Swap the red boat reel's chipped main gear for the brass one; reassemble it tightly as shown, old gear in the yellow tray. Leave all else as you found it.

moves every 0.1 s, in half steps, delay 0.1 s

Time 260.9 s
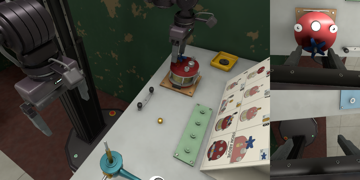C544 R456576314500600500448500415110e389506372 L539589392500600500462500407063e470525447

L498498495500390500500
L499500496500390500500
L500500494500390500500e529510483
L500500494500388500500
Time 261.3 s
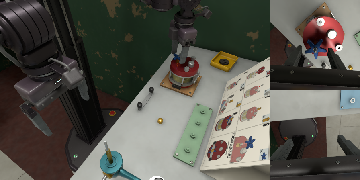C544 R456576314500600500448500415110e389506372 L539589391500600500536500407063e472526446

L504498495500388500500
L505498498500390500500
L504498499500390500500e514502490
L504500499500388500500e504500499
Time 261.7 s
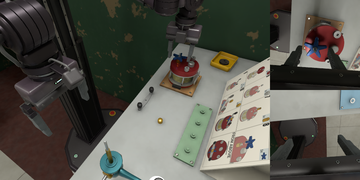C544 R456576314500600500448500415110e389506372 L540589389500600500597500477063e479528441

L505500504500388500500e504500499
L505498504500390500500e505500498
L505498504500390500500e503500499
L504498506500388500500e500500500
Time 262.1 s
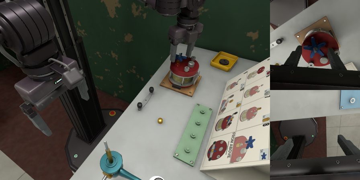C544 R456576314500600500448500415110e389506372 L541589390500600500587500550063e479528440

L502498505500388500500e498500499
L501498504500396500460e499500497
L499500504500436500460
L499500504500478500460
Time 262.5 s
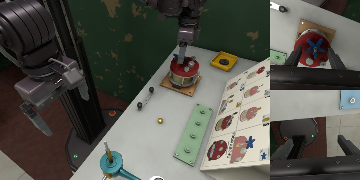C544 R456576314500600500448500415110e389506372 L542589391500600500525500597063e480528440

hold
hold
L498498499500502500460
L500498500500500500490
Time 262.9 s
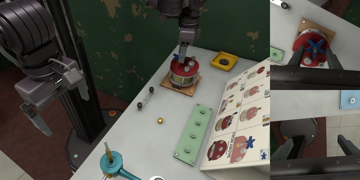C544 R456576314500600500448500415110e389506372 L542589391500600500521500598053e480528440

L499498502500500500490
L499498502501500498490
hold
hold
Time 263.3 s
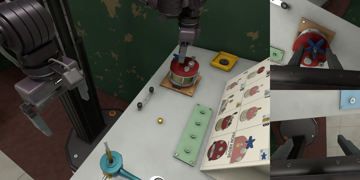C544 R456576314500600500448500415110e389506372 L542589391500600500521500598053e480528440

hold
hold
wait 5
L498498499500548500500
L497498497500596500500
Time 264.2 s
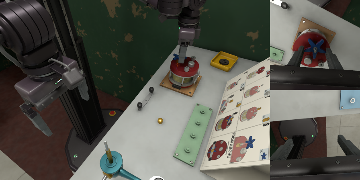C544 R456576314500600500448500415110e389506372 L542589391500600500526500596053e479528440

L497498497500612500500
L494498498500612500500
L494498500500612500500
L494498500500612500500
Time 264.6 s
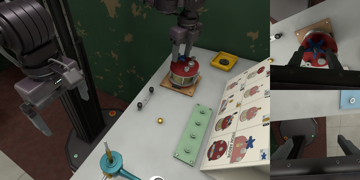C544 R456576314500600500448500415110e389506372 L541589390500600500590500544053e476527443

L493498502500612500500
L492498504500614500500
L494498504500612500500
L494498506500612500500
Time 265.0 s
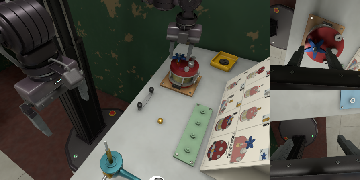C544 R456576314500600500448500415110e389506372 L540589390500600500592500460053e472526446

L495498507500612500500
L495498507500612500500
L497498508500612500500
L499498508500614500500
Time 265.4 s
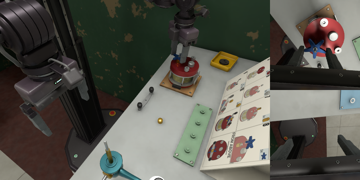C544 R456576314500600500448500415110e389506372 L539589391500600500529500404053e469525447

L501498509500612500500
L501498509500612500500
L504498508500610500500
L504498506500610500500
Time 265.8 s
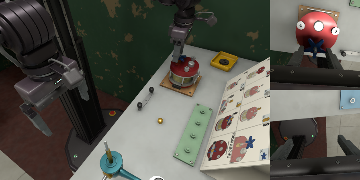C544 R456576314500600500448500415110e389506372 L539589392500600500437500423053e469525446

L504498506500612500500
L505498504500612500500
L506498502500612500500e522510480
L506498502500612500500
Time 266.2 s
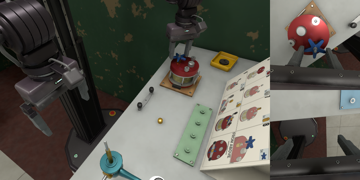C544 R456576314500600500448500415110e389506372 L540589393500600500400500498053e472526443

L506498500500612500500
L504498499500612500500
L505498498500612500500e519506488
L503498497501612498500e510502495
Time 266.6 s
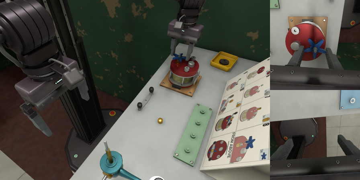C544 R456576314500600500448500415110e389506372 L542589392500600500426500568053e476528440

L503498497501612498500e508502496
L501498496500610500500e506502496
L499498496500610500500e506500500
L499498496500612500500e504500501
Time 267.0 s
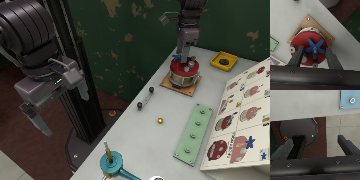C544 R456576314500600500448500415110e389506373 L542589391500600500503500600053e478528439

L497498497500612500500e500502500
L497498497500604500510e500502500
L498498499500564500500
hold
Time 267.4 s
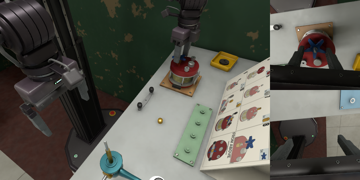C544 R456576314500600500448500415110e389506372 L542589390500600500573500568053e478528439

L497500501500502500500
hold
hold
hold
hold
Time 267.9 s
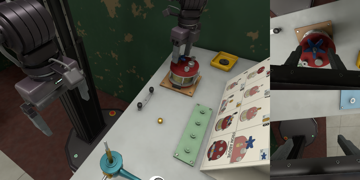C544 R456576314500600500448500415110e389506372 L542589390500600500576500565063e479528439

hold
hold
L498498499
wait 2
L497500501
L497500501500492500500
L499498504500454500500
L501498504498412499500
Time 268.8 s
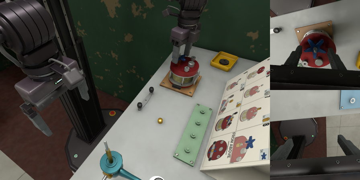C544 R456576314500600500448500415110e389506372 L542589390500600500574500567063e478528439

L500500506500396500500
L501498509501392498500
L500498506501392498500
L497500508500392500500
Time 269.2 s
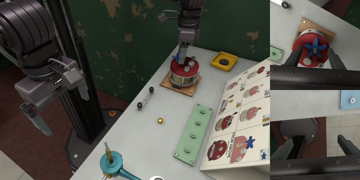C544 R456576314500600500448500415110e389506372 L542589391500600500508500600063e474527442

L495498507500392500500
L494498506500392500500
L494498504501394498500
L494500504501394498500
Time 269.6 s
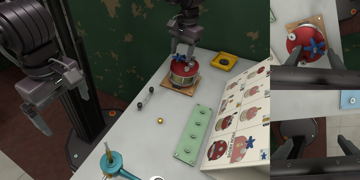C544 R456576314500600500448500415110e389506372 L542589392500600500431500572063e470526444

L494500504500392500500
L492500504500392500500
L492498499500392500500
L492498499500392500500
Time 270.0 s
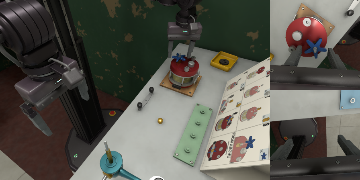C544 R456576314500600500448500415110e389506372 L540589393500600500400500497063e468525446

L492500497500392500500
L495500496500392500500
L495498496500392500500
L495498496500392500500
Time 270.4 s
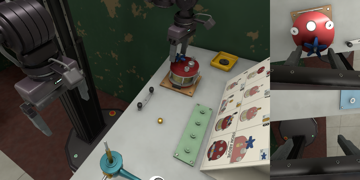C544 R456576314500600500448500415110e389506372 L539589392500600500436500423063e469525447

L498500495500392500500
L500500494500392500500
L500498494500392500500e528510487
L500498494500392500500
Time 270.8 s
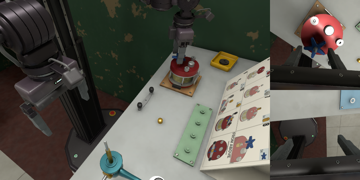C544 R456576314500600500448500415110e389506372 L539589391500600500525499403063e473526445

L501500496500392500500
L503500497500392500500
L505500498500392500500e520504486
L505498498500392500500e513502494
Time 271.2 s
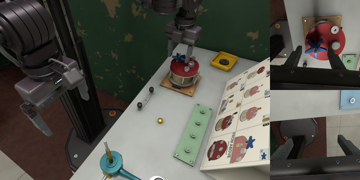C544 R456576314500600500448500415110e389506372 L539589390501600500584499445063e477528442

L504498501500392500500e507500498
L505498504500392500500e504500495
L505500504500390500500e501500496
L505500504500398500460e501502498
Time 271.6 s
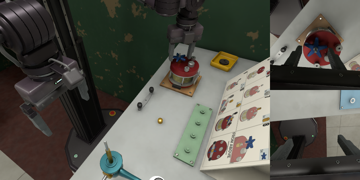C544 R456576314500600500448500415110e389506372 L541589390500600500597500526063e479528440

L501500503500440500460
L499498502500480500460
hold
hold
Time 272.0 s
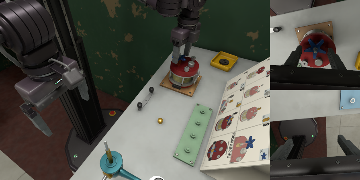C544 R456576314500600500448500415110e389506372 L542589390500600500573500568063e479528440

L497498501498500499460
L497498501498500499490
L497498501500500500490
L497498501500500500490
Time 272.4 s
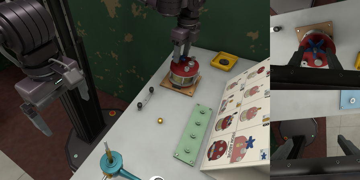C544 R456576314500600500448500415110e389506372 L542589390500600500573500568053e479528440

hold
hold
hold
hold
L496498499500550500500
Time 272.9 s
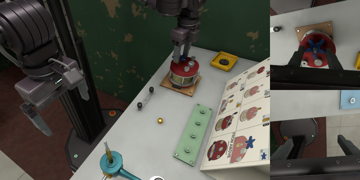C544 R456576314500600500448500415110e389506372 L542589390500600500573500568053e479528440

L494498498500598500500
L492498499500610500500
L492500499500612500500
L491500501500612500500
